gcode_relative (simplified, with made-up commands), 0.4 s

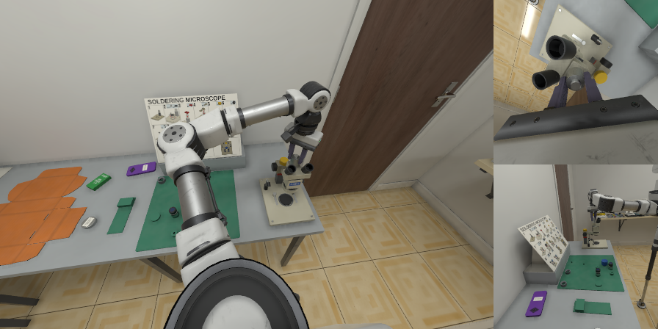R 659 -244 265, 0 0 -100, 71 71 0, 31. Base. Camera 250 -10 677, 69 -9 -72, -13 -99 0

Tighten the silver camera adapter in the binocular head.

G91 G1 X0.1 Y0.0 Z1.9 A0.1 B0.3 C-13.8 S42.5
